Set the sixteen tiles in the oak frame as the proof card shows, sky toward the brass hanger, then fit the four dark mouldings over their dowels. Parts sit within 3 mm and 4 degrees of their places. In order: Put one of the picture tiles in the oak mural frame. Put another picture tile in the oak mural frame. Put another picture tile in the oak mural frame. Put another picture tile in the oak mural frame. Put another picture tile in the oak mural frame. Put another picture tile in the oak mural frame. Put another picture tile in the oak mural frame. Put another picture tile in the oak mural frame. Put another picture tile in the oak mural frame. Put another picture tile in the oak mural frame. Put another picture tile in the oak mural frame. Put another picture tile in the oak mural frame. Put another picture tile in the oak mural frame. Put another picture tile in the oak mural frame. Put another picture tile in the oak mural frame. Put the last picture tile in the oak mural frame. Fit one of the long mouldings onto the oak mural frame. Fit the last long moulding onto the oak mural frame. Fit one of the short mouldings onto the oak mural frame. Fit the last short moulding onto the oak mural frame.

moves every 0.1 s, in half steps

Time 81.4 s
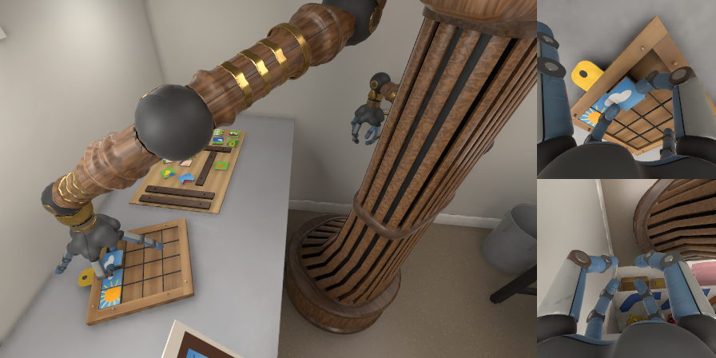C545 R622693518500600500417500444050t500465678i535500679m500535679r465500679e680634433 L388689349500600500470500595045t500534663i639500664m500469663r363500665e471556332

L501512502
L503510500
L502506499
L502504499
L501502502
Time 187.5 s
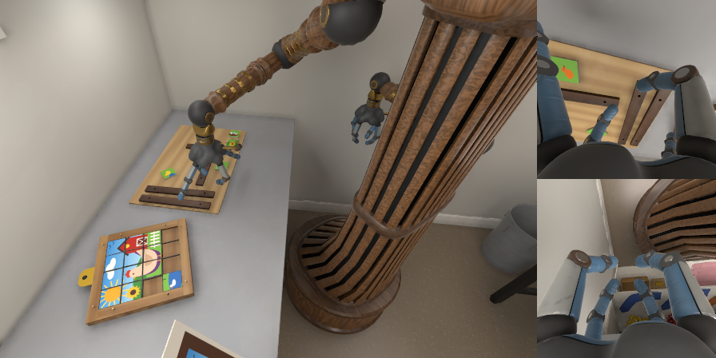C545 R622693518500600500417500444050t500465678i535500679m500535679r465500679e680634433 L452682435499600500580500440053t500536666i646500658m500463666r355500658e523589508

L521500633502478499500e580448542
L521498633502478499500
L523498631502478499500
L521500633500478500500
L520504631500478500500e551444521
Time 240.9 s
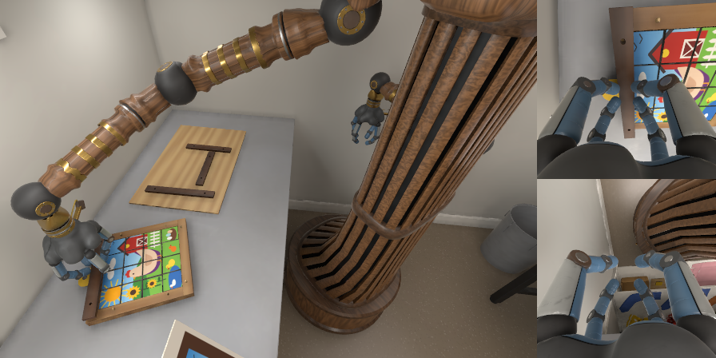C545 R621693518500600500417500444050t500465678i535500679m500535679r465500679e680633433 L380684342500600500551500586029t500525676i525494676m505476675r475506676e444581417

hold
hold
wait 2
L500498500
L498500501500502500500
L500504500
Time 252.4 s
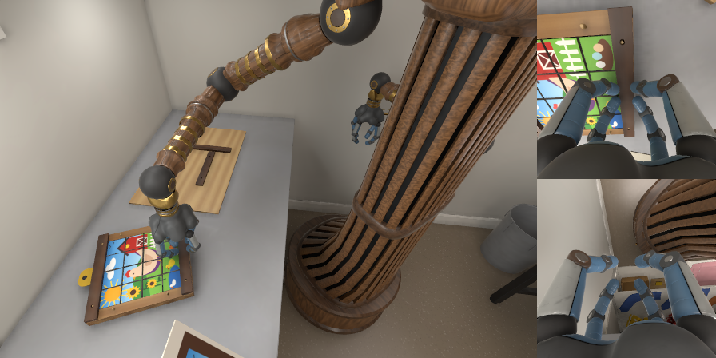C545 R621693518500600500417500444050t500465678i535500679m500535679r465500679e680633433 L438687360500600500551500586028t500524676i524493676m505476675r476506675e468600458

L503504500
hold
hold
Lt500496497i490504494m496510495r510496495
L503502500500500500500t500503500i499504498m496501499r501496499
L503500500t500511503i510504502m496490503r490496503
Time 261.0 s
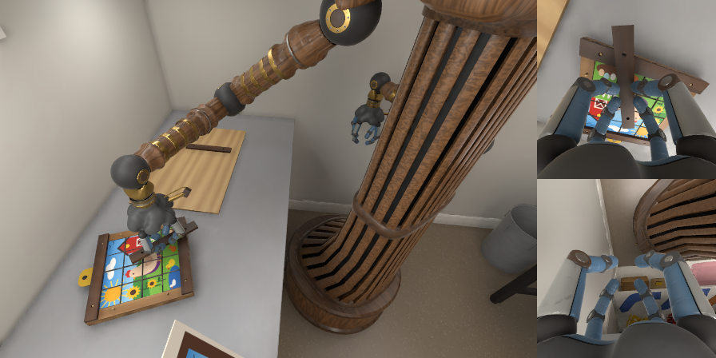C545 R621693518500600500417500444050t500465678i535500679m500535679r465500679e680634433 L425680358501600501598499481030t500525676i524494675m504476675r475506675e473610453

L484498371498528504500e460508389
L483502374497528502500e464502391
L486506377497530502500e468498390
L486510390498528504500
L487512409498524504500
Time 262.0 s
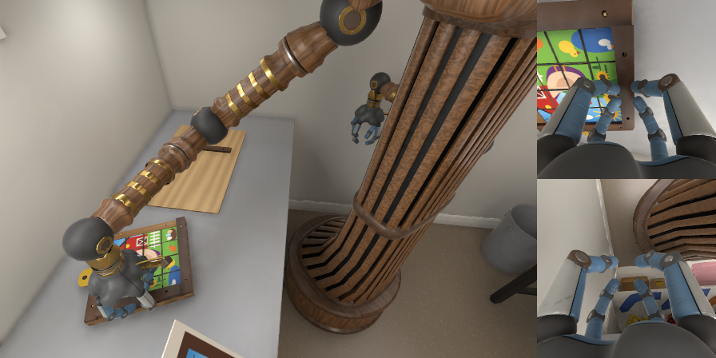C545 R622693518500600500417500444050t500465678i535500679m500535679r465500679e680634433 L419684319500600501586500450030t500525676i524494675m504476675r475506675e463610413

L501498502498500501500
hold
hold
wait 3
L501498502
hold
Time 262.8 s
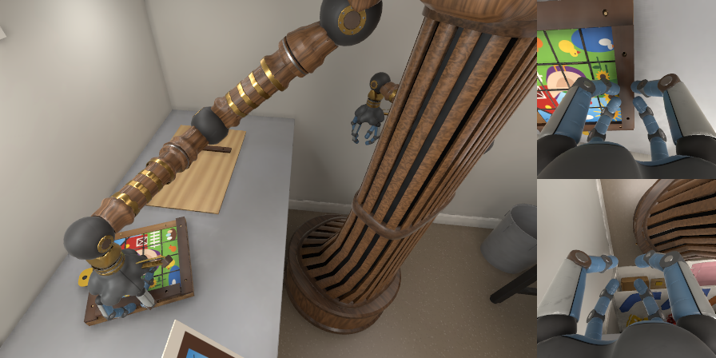C545 R621693518500600500417500444050t500465678i535500679m500535679r465500679e680634433 L419684319500600500586500450030t500525676i524494675m504476675r475506675e463610414

hold
L503496500
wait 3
L503500500502500499500
L503502500
L502502499
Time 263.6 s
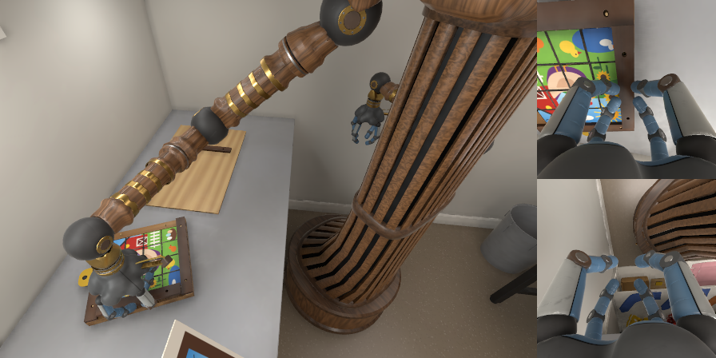C545 R621693518500600500417500444050t500465678i535500679m500535679r465500679e680634433 L419684319500600501586500450030t500525676i524494675m504476675r475506675e463610413

L502504499
L503506500
L503506500
L503504500
L503506500
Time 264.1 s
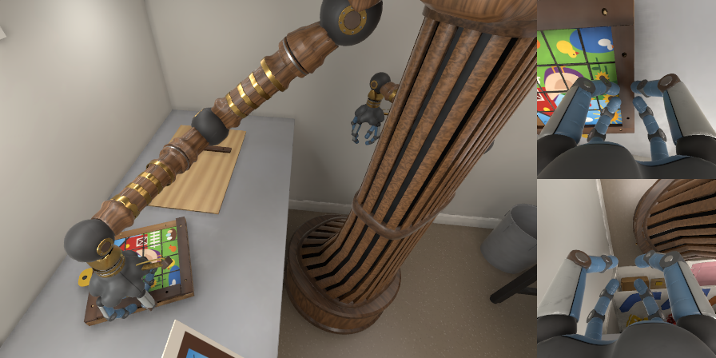C545 R621693518500600500417500444050t500465678i535500679m500535679r465500679e680634433 L419686319501600501586500449030t500525676i524494675m504476675r475506675e463611413

L503506500
L503506500
L503504500
L503502500
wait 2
Lt500494497i490504495m496510495r510496495
L503500500t500502500i499504499m496501499r501496499
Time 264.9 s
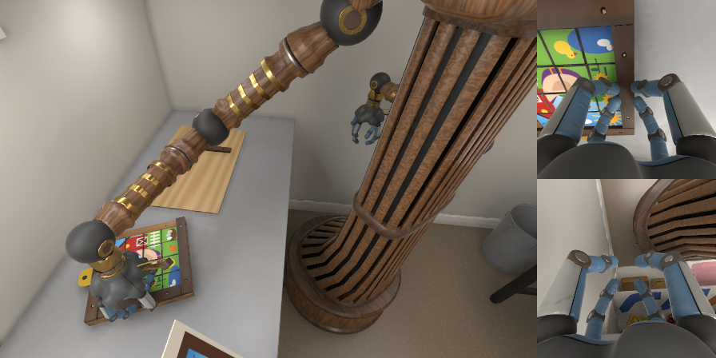C545 R621693518500600500417500444050t500465678i535500679m500535679r465500679e680634433 L419687319501600500586500449030t500525676i524494675m504476676r475506675e464611413

L503498500t500510502i510504502m496490502r491496502
L503496500t500513503i513504503m496487503r487496503
L503490500t500512504i513505504m497487504r487495504
L503482500t500505502i507503502m499493502r493497502e492492503
L502478499i502502501m500498501r498499501e491488505
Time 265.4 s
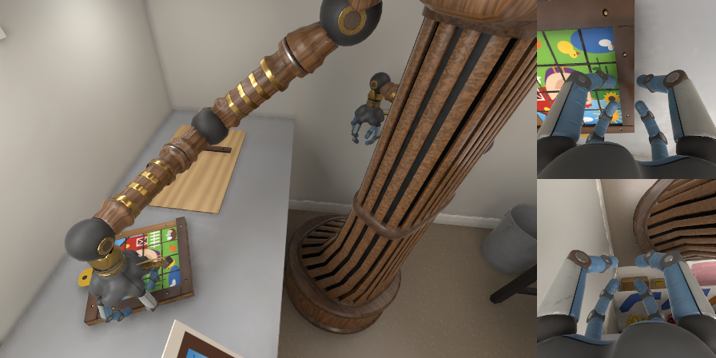C545 R621693518500600500417500444050t500465678i535500679m500535679r465500679e680634433 L419685319500600500586500450057t500539679i538500679m500462679r462500679e463611413

L503478500t500497499i498500500m500502500r503500500
L502482506t500495498i495500498m500506498r505500498
L503488518500502500500t500497500i498500500m500502500r502500500
L507490545500504500500t500497499i495500498m500506498r505500498
L510492575500506500500t500493497i489500496m500511496r511500496
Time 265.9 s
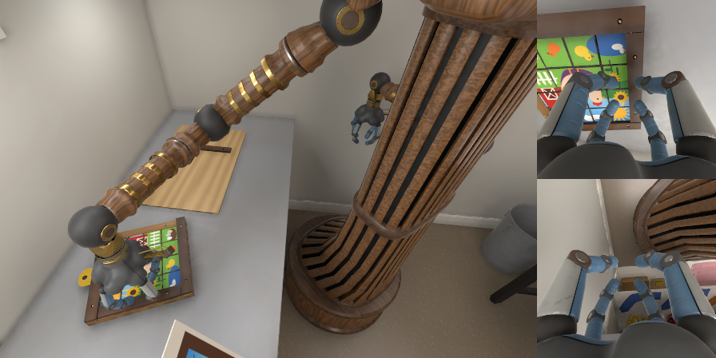C545 R621693518500600500417500444050t500465678i535500679m500535679r465500679e680634433 L420681327500600500585500448046t500533678i533500677m500468678r467500677e464611419

L511494603500508500500t500501501i501500501m500499501r499500501e533522588
L513496621500508500500m500495502e541520599
L513496629502508499500t500504502e550520600
L515498630502508499500e556516596
L515500630502508499500e545496601
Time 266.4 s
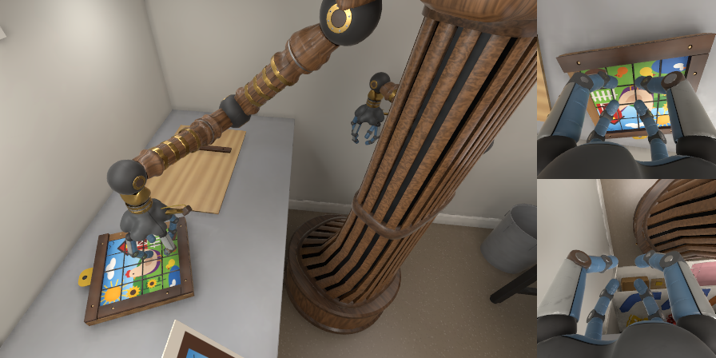C545 R621693518500600500417500444050t500465678i535500679m500535679r465500679e680634433 L423680361499600499581500442050t500535679i535500679m500466679r465500679e477617446

L513500631503508498500m500499500e538476607
L513500634503508498500e547480600
L515498637502508496500e564488592
L516498639500508497500e570488587
L515498640502508499500e572484581
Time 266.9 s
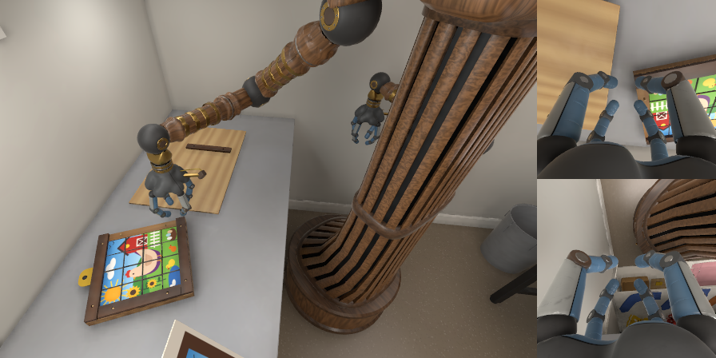C545 R621693518500600500417500444050t500465678i535500679m500535679r465500679e680634433 L427681399499600499576500436051t500535679i535500679m500465679r465500679e494613474

L514498639503508498500e570480575
L515498637503508498500e570476567
L515498637502508499500e572474563
L514498639502510499500e570472557
L515498637502510499500e566472550
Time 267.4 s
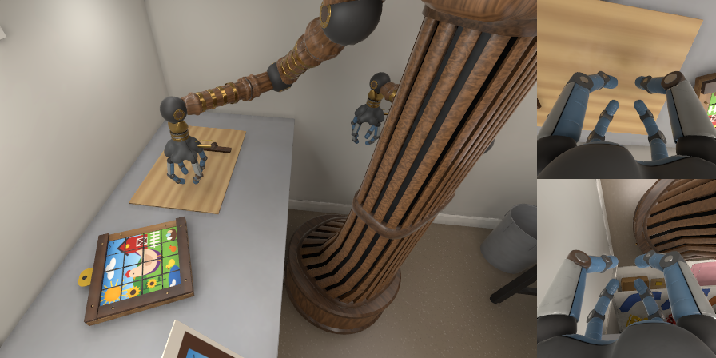C545 R621693518500600500417500444050t500465678i535500679m500535679r465500679e680634433 L431680437500600500571500429051t500535679i535500679m500465679r465500679e516607493

L514498639502508499500e563470545
L514498636502508499500e559470540
L514498636500508500500e560486525
L514502636500508500500
L514510633502510499500
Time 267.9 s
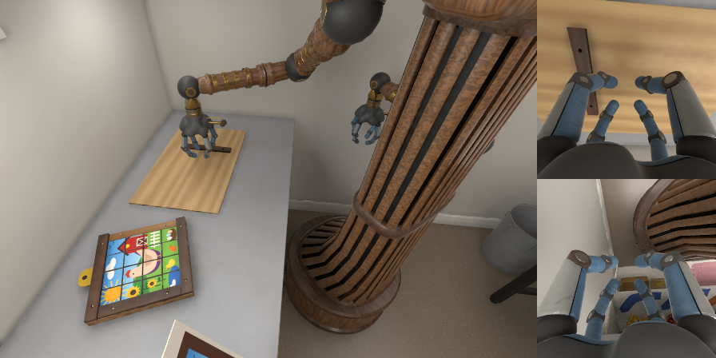C545 R622693518500600500417500444050t500465678i535500679m500535679r465500679e681633433 L434681476500600499565499424051t500535679i535500679m500465679r465500679e533602502

L512516617503508500500
L511520593503506500500
L508516562503506500500e510492507
L502510532
L500504510
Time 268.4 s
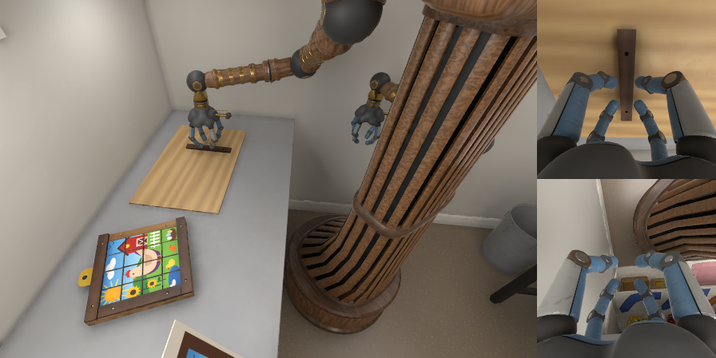C545 R622693518500600500417500444050t500465678i535500679m500535679r465500679e681634433 L436685495500600500561500421051t500535679i535500679m500465679r465500679e538599505

hold
L502498499
L502498499
hold
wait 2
L499500496
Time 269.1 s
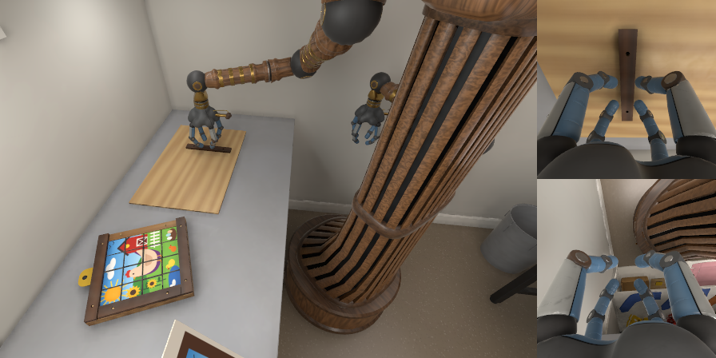C545 R622693518500600500417500444050t500465678i535500679m500535679r465500679e681634433 L436685495500600501561500421051t500535679i535500679m500465679r465500679e539599505

hold
hold
L499508496
L498518494
L498522494498500501500
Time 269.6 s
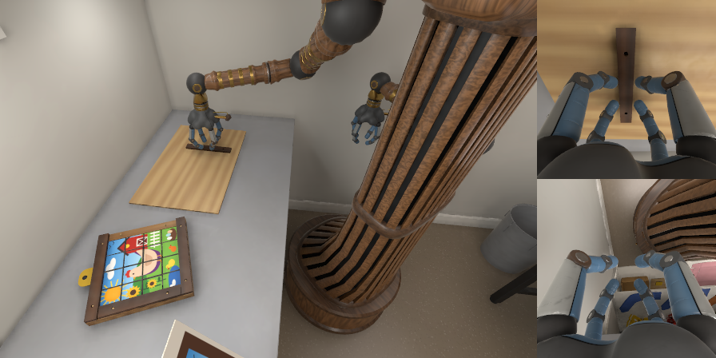C545 R622693518500600500417500444050t500465678i535500679m500535679r465500679e681634433 L436688495500600501561500421051t500535679i535500679m500465679r465500679e538600504

L500522497
L502518499
L500510497
L500504497
hold
Lt500497500i497500500m500503500r503500500
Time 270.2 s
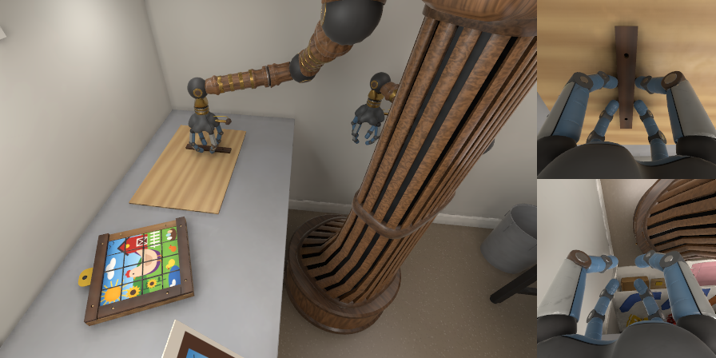C545 R622693518500600500417500444050t500465678i535500679m500535679r465500679e681633433 L436692494500600500561500421051t500535679i535500679m500465679r465500679e538602502

Lt500495500i495500500m500505500r505500500
Lt500495500i495500500r505500500
Lt500500499i497500500m499500500r501500500
L500502497500500500500t500494497i491500496m499508496r508500496
Lt500489494i484500492m499516492r515499492
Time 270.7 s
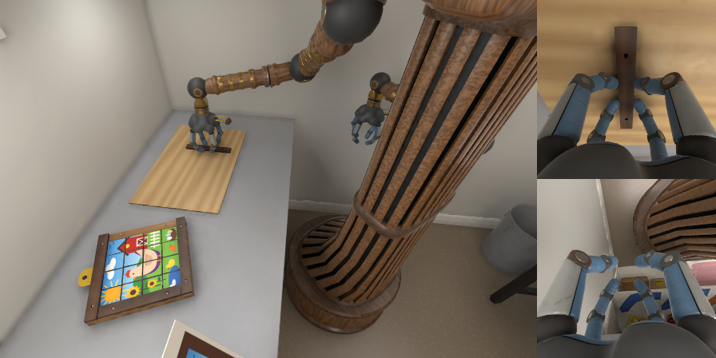C545 R622693518500600500417500444050t500465678i535500679m500535679r465500679e680634433 L436692494500600500561500421043t500531678i532499679m501468678r470501678e538602502

Lt500485493i478501489m499521490r520499490
Lt500487494i481503491r517497492
Lt500489495i487506494m495514494r511495495
Li487505494m496513494r512496494
Li486505493m496514493r513496494
L500502497
L500498497
L502492499
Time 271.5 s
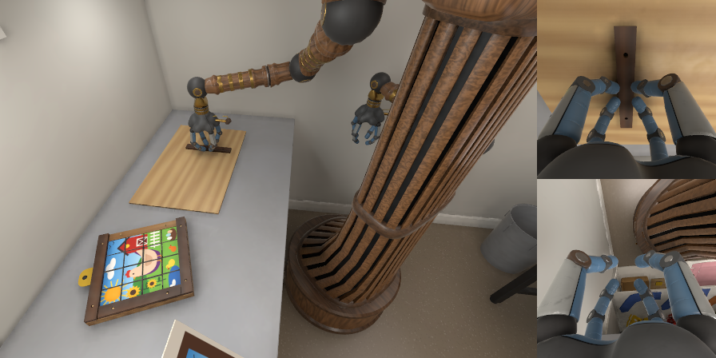C545 R622693518500600500417500444050t500465678i535500679m500535679r465500679e680634433 L436691494500600500561500421031t500525676i526495676m505474676r476504676e538602502

L502484499e501490507
L500478500e499486508
L500478497
L500478497
L502484499
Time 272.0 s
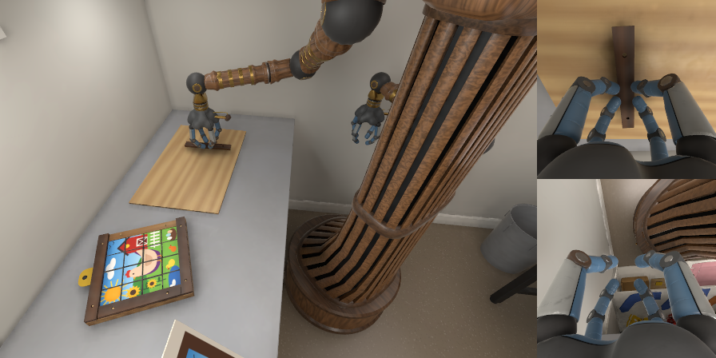C545 R622693518500600500417500444050t500465678i535500679m500535679r465500679e681633433 L436686494500600500561500421029t500525676i525495676m505476675r476506676e538600504

L500490500
hold
hold
hold
L499486493
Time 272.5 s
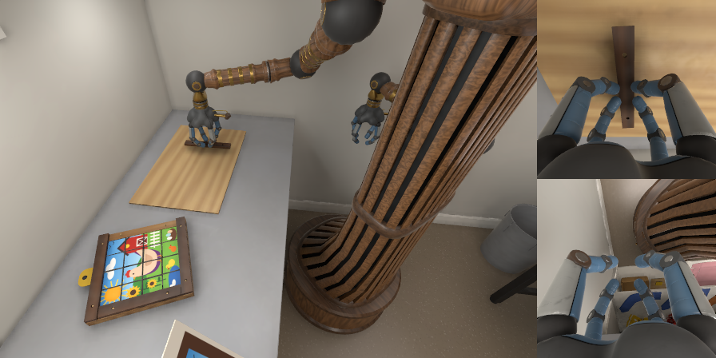C545 R622693518500600500417500444050t500465678i535500679m500535679r465500679e681633433 L436685494500600500561500421029t500525676i525495676m505476675r476506676e538599504

L497474482500498500500
L490474457500496500500
L481480429500492500500e469500496
L473486402502490499500e453504491
L466490384502490499500e441512482
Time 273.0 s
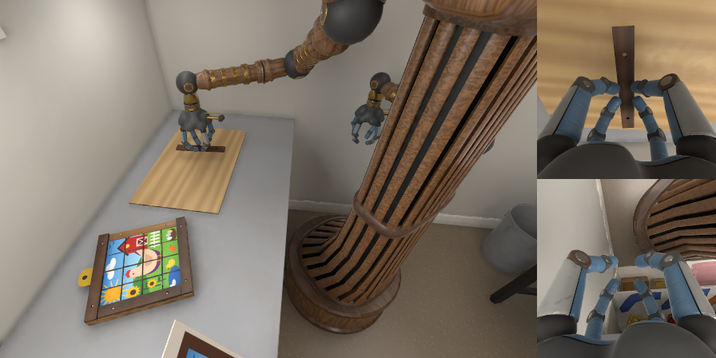C545 R622693518500600500417500444050t500465678i535500679m500535679r465500679e681633433 L430679476500600500566500425029t500525676i525495676m505476675r476506676e532599503

L465496376500488500500e435518475
L465498373498488501500e431516470
L465500373498488501500e428516462
L465498376500488500500e424516457
L465498376500490500500e422514454
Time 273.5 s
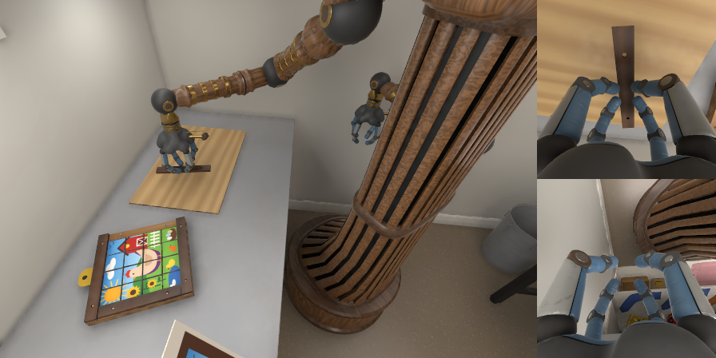C545 R622693518500600500417500444050t500465678i535500679m500535679r465500679e680633433 L420679441501600501574500433029t500525676i525495676m505476675r476506676e512604494

L466500374498490501500e421512450
L465498376498488501500e422510444
L465498376498488501500e422508439
L466498374500488503500e421504434
L467498376500488503500e423500430
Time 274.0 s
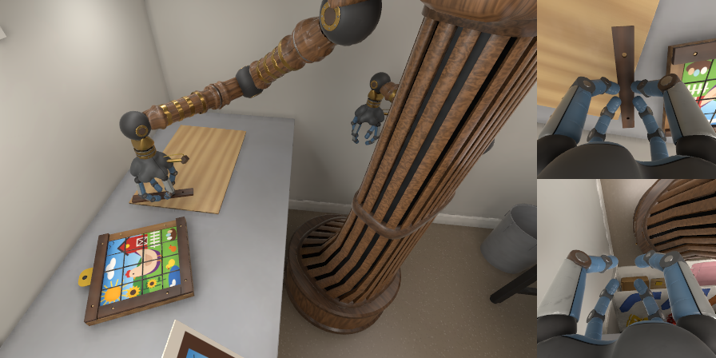C545 R621693518500600500417500444050t500465678i535500679m500535679r465500679e680634433 L409680406501600501581500442029t500525676i525495676m505476675r476506676e488606477

L467502379498490501500e427500425
L468508383498490501500e433498420
L475512398500490503500e447498428
L479512420498490504500e460498442
L488508451
